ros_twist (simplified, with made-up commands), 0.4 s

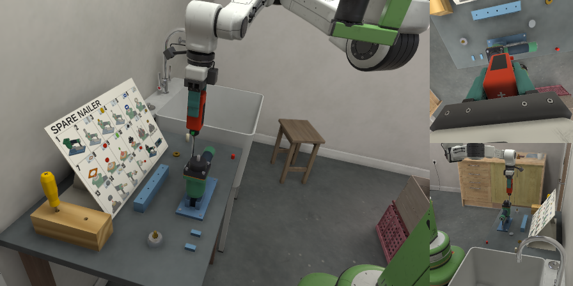R 728 75 342, 0 0 -100, 7 -100 0, 46. Base. Camera 515 729 657, 19 -83 -52, -95 -29 11

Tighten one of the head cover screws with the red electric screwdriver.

twist: {linear: {x: 0.000, y: 0.000, z: 0.000}, angular: {x: 0.00, y: 0.00, z: 0.00}}
gripper: {position: 0.030}
cmd_vel: {linear: {x: 0.000, y: 0.000}, angular: {z: 0.000}}
